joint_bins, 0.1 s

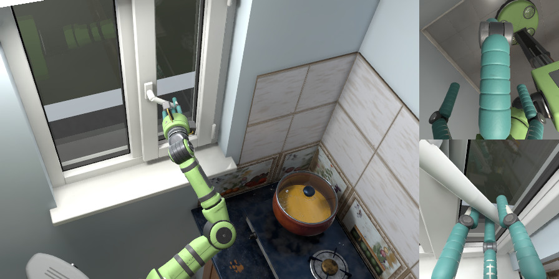R joints 135 73 -97 90 -116 54 -18, 589 -492 1542, 97 -20 -15, -2 -66 75, 25. L joints 159 32 -130 83 142 -105 37, 401 210 1440, 0 0 -100, 0 -100 0, 102. Torso joints 873. Camera -407 -132 2694, 55 -29 -78, -38 -92 7

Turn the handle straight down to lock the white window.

129 126 126 130 135 130 153 1 128 128 128 128 128 128 128 255 128
